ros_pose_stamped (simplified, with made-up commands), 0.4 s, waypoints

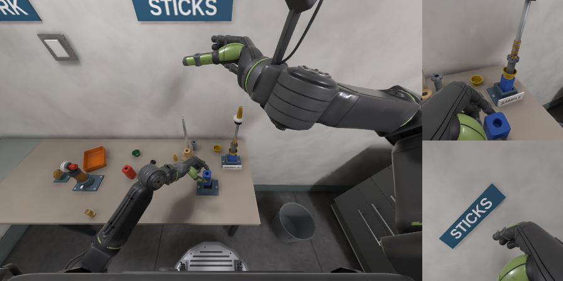R 452 14 559, 46 88 -10, 89 -46 1, 96, tips 15 -12 123, 21 106 124, 4 106 125, -13 107 122, -28 104 102. L 400 21 122, -11 -67 -73, -99 16 0, 17, tips 15 -25 125, 15 -70 126, 6 -44 67, -10 -41 59, -22 -41 54. Base. Head 0 49. Camera 101 0 674, 66 0 -75, 0 -100 0
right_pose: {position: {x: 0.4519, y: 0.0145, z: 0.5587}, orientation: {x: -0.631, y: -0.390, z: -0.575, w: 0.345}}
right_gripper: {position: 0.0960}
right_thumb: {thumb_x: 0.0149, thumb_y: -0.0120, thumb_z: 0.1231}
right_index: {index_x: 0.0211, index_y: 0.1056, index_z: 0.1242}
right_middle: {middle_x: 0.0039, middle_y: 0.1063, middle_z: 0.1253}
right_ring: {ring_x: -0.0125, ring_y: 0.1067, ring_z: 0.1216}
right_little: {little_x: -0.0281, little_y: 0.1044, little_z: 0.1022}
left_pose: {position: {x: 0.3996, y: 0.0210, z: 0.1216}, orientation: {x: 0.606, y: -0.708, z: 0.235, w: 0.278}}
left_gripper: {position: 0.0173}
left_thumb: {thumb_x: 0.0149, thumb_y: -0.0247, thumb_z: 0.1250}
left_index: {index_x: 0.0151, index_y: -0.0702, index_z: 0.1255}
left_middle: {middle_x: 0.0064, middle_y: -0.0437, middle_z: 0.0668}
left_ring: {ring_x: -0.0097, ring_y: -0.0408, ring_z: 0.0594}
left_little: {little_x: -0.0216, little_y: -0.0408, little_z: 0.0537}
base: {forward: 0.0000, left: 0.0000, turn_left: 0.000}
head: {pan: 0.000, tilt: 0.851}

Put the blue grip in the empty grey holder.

right_pose: {position: {x: 0.4522, y: 0.0142, z: 0.5586}, orientation: {x: -0.631, y: -0.390, z: -0.576, w: 0.345}}
left_pose: {position: {x: 0.4117, y: 0.0480, z: 0.1095}, orientation: {x: 0.633, y: -0.683, z: 0.245, w: 0.270}}
left_gripper: {position: 0.0030}
left_thumb: {thumb_x: 0.0153, thumb_y: -0.0323, thumb_z: 0.1238}
left_index: {index_x: 0.0158, index_y: -0.0635, index_z: 0.1242}
left_middle: {middle_x: 0.0063, middle_y: -0.0437, middle_z: 0.0672}
left_ring: {ring_x: -0.0098, ring_y: -0.0400, ring_z: 0.0596}
left_little: {little_x: -0.0209, little_y: -0.0400, little_z: 0.0545}
base: {forward: -0.0002, left: 0.0002, turn_left: 0.000}
head: {pan: 0.002, tilt: 0.850}
